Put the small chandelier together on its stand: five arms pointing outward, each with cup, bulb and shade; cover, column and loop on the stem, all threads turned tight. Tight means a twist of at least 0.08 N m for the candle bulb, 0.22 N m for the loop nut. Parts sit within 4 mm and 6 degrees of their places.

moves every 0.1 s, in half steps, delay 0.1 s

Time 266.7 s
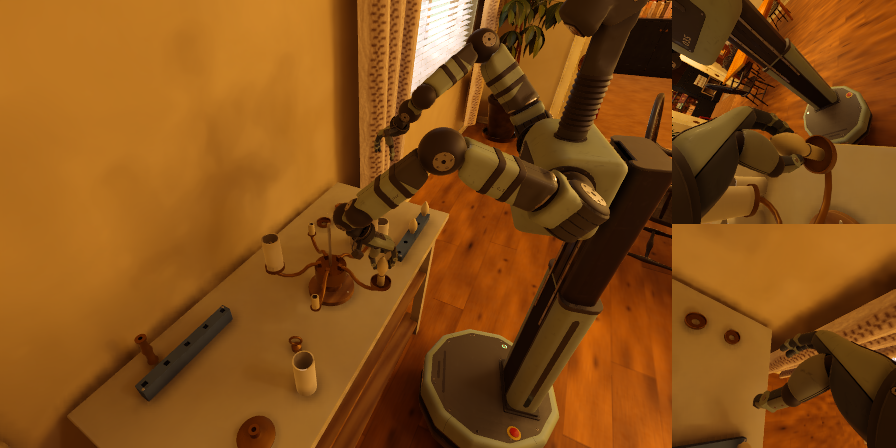C536 R538638536500600500451500587069t513499604i520579605m506580605r492534555e604552529 L527670429500600501403500476024t512480604i520442605m506443605r492464547e550576406

L504496499t501500500i500501500m500501500
Lt500501500i500499500m500499500
L504496499
L503496498500476500500t500499500i500499500m500499500
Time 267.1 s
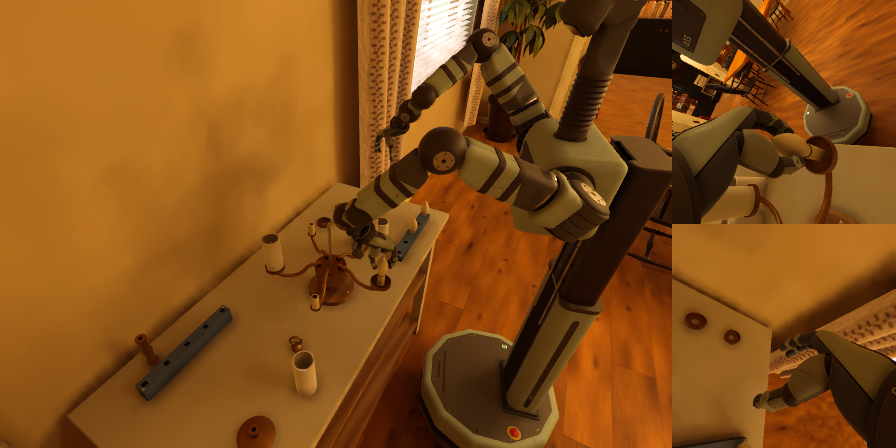C536 R538638536500600500451500587069t513499604i520579605m506580605r492534555e604552529 L527670429500600501403500475028t512482605i521441605m506442605r492464547e550576406

L502496499500432500500t500500499i500498500m500498500
L502496499498400501500t501504500i500495500m500495500
L503498498498390501500t501505500i500495500m500494500r500501504e516472411
L503498498500390503500t501504500r500502505
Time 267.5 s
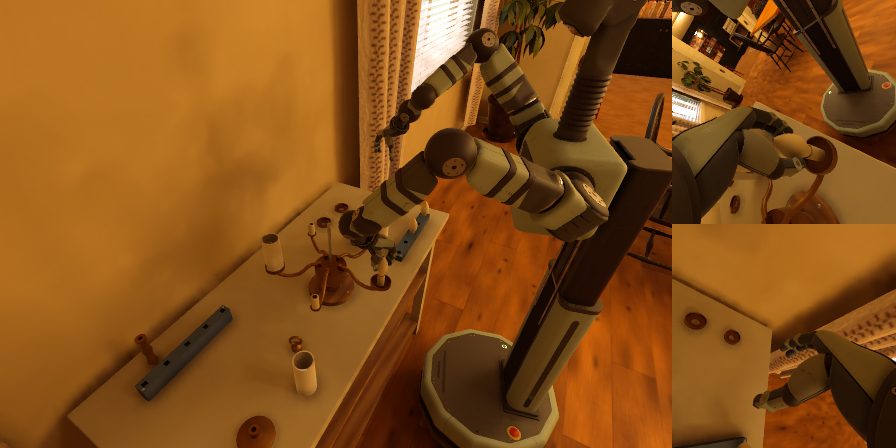C536 R538638536500600500451500587069t513499604i520579605m506580605r492534555e604552529 L527670429500600500428500430034t512485604i521438605m506439605r492464547e551572396

L504498499500390503500t501501500r500502506
L503498500500390500500i499499500r500501504
L501498502500390500500r500500503
L500498500498390501500m499499500
